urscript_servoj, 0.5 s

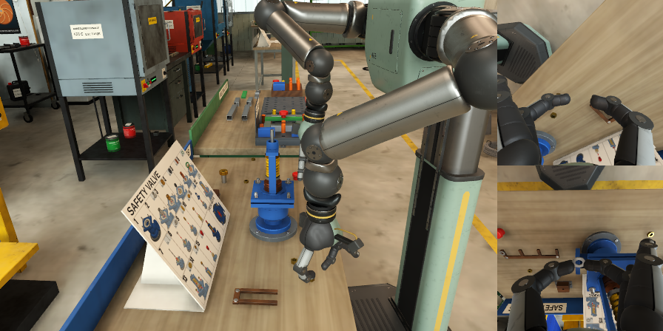R joints 99 1 -114 122 -70 -12 125, 347 11 955, 14 -2 -99, 11 99 0, 12, tips 0 -17 129, 23 92 138, 0 13 131, -23 83 143. L joints 90 71 -121 111 -60 -10 -18, 401 404 874, 0 -1 -100, 82 58 -1, 27, tips 0 24 129, 23 -103 129, 0 -21 131, -23 -102 130. Torso joints 828. Base. Camera 586 1059 1434, -6 -91 -40, -100 8 -4
servoj([1.7203, 0.0194, -1.9824, 2.1375, -1.2299, -0.2054, 2.1875]) # right
rq_move(230) # right
set_thumb([0.000, -0.017, 0.129]) # right
set_index([0.023, 0.092, 0.138]) # right
set_middle([0.000, 0.013, 0.131]) # right
set_ring([-0.023, 0.083, 0.143]) # right
servoj([1.5753, 1.2431, -2.1163, 1.9312, -1.0536, -0.1776, -0.3147]) # left
rq_move(200) # left
set_thumb([0.000, 0.024, 0.129]) # left
set_index([0.023, -0.103, 0.129]) # left
set_middle([0.000, -0.021, 0.131]) # left
set_ring([-0.023, -0.102, 0.130]) # left
set_torso([0.828])
set_base([0.000, 0.000, 0.0000])

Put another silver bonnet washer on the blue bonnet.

servoj([1.7309, -0.2371, -1.9512, 1.6287, -1.2416, 0.0255, 2.3345]) # right
rq_move(255) # right
set_thumb([0.000, -0.013, 0.127]) # right
set_middle([0.000, 0.007, 0.128]) # right
set_ring([-0.023, 0.082, 0.143]) # right
servoj([1.5799, 1.2438, -2.1140, 1.9365, -1.0609, -0.1771, -0.3100]) # left
rq_move(199) # left
set_ring([-0.023, -0.103, 0.129]) # left
set_torso([0.825])
set_base([0.000, 0.000, -0.0001])
